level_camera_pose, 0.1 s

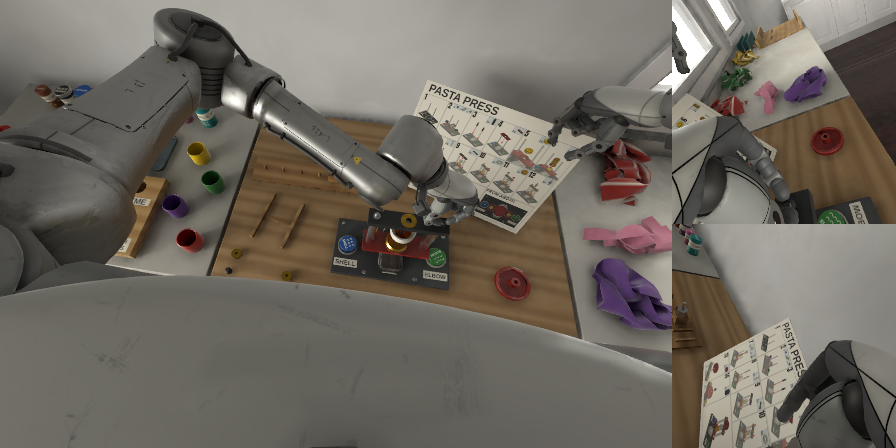R 433 427 353, 0 100 1, -45 -1 89, 14, tips 15 30 134, 17 72 136, 7 47 80, -11 44 72. L 225 540 244, 2 99 -15, -99 0 -11, 1, tips 18 -38 123, 19 -63 124, 7 -48 68, -11 -47 61. Base. Head 9 66. Camera 1582, 0 91 41, 100 0 0
R608607338500600501455499589014t500500500i500500500m500500500r500500500 L556635311502599485401500489001t500500500i500500500m500500500r500500500 B500500500 E500500

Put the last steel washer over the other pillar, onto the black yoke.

L556635311502599485401500489000t501494498i501507497r500500499
